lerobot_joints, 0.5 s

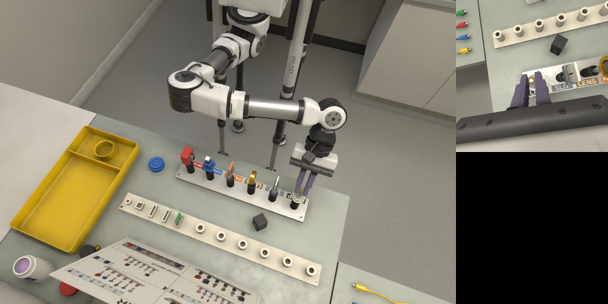R joints 14 103 -84 116 -109 97 101, 662 308 138, 56 -1 -83, 0 -100 1, 12. Torso joints 652. Base. Camera 1035 245 903, -47 -19 -86, -36 93 -1
{"j1.pos": 13.7, "j2.pos": 103.2, "j3.pos": -84.0, "j4.pos": 116.5, "j5.pos": -108.7, "j6.pos": 97.4, "j7.pos": 101.3, "grip.pos": 11, "t1.pos": 652.3, "forward.pos": 0.0, "left.pos": 0.0, "turn_left.pos": 0.0}

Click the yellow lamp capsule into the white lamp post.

{"j1.pos": 13.4, "j2.pos": 102.0, "j3.pos": -86.1, "j4.pos": 116.8, "j5.pos": -110.6, "j6.pos": 96.4, "j7.pos": 102.2, "grip.pos": 2, "t1.pos": 652.2, "forward.pos": -0.1, "left.pos": 0.2, "turn_left.pos": 0.0}
